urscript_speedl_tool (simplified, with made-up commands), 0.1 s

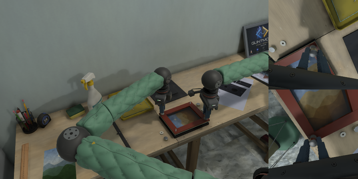R 295 774 785, 0 100 0, -11 0 99, 20. L 82 774 842, 0 100 0, 34 0 94, 20. Camera 844, -5 60 80, 100 9 0

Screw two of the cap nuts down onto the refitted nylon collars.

right: speedl(in_tool([0.000, 0.000, 0.000, 0.00, 0.00, 0.00]), a=5)
right: rq_move(255)
left: speedl(in_tool([0.000, 0.000, 0.000, 0.00, 0.00, 0.00]), a=5)
left: rq_move(255)
